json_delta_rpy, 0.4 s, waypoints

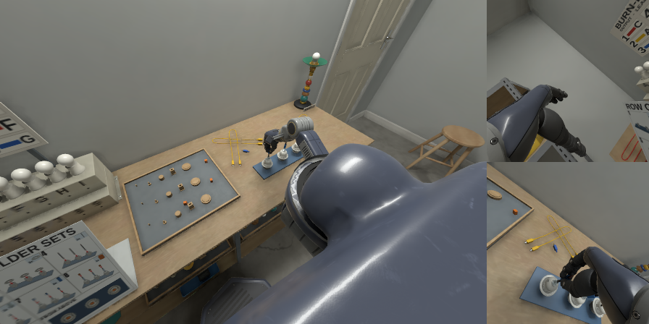R 419 -530 148, 1 1 -100, 97 -26 1, 0, tips 15 39 124, 24 52 125, 6 56 125, -10 43 55, -22 42 50. L 398 457 393, 34 71 -62, -45 -46 -77, 96, tips 15 12 123, 21 -106 124, 4 -106 125, -13 -107 122, -28 -104 102. Base. Head -43 49. Camera 89 -54 718, 48 -45 -76, -68 -73 0

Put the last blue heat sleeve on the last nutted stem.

{"right": {"position": {"x": 0.2, "y": 0.5, "z": -21.8}, "thumb": {"thumb_x": 0.4, "thumb_y": 7.9, "thumb_z": -2.4}, "index": {"index_x": -1.1, "index_y": -3.0, "index_z": -1.1}, "middle": {"middle_x": 0.5, "middle_y": -3.9, "middle_z": -2.0}, "ring": {"ring_x": -0.4, "ring_y": -0.4, "ring_z": 0.5}, "little": {"little_x": 0.4, "little_y": 0.0, "little_z": -0.1}}, "left": {"position": {"x": 0.1, "y": 0.2, "z": 0.0}}, "base": {"forward": -0.1, "left": 0.0, "turn_left": 0.0}, "head": {"pan": -0.1, "tilt": 0.0}}
